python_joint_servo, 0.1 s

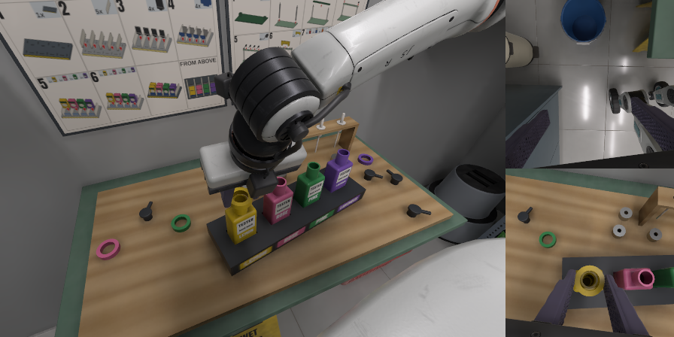R joints 133 43 -119 136 -92 73 99, 397 -179 182, 40 -7 -91, -18 -98 -1, 45. L joints 126 102 -122 143 -92 97 -137, 250 360 98, 0 0 -100, 0 -100 0, 128. Torso joints 391. Base. Head -32 42. Camera 141 -44 507, 63 -40 -67, -53 -85 0
right.servo_j([2.314, 0.756, -2.082, 2.380, -1.607, 1.275, 1.734])
right.gripper.move(0.045)
left.servo_j([2.197, 1.777, -2.133, 2.494, -1.601, 1.698, -2.391])
left.gripper.move(0.128)
torso.move(0.391)
base.move(0.000, 0.000, 0.000)
head.move(-0.559, 0.730)

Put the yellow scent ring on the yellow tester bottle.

right.servo_j([2.311, 0.757, -2.082, 2.372, -1.604, 1.275, 1.726])
right.gripper.move(0.030)
